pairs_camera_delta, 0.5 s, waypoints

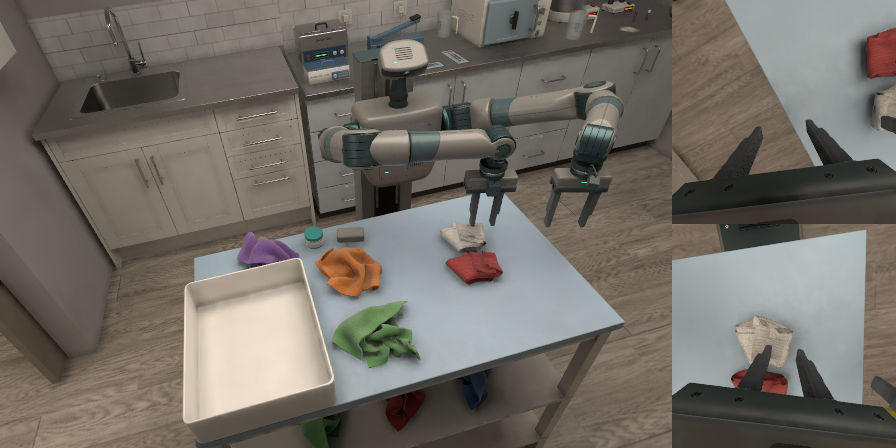R 424 -10 1244, 7 75 66, 100 -4 -7, 45. L 640 -7 1199, 7 75 66, -99 -1 11, 80. Base. Camera 1761, -7 -75 -66

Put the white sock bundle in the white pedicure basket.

R: position x=-11 y=-6 z=-4 rotation rx=-1.2 ry=-12.8 rz=-11.2 grip=+12 | L: position x=+0 y=+0 z=+0 rotation rx=-0.1 ry=+0.1 rz=-0.2 | base forward=+0 left=+0 turn_left=+0.0
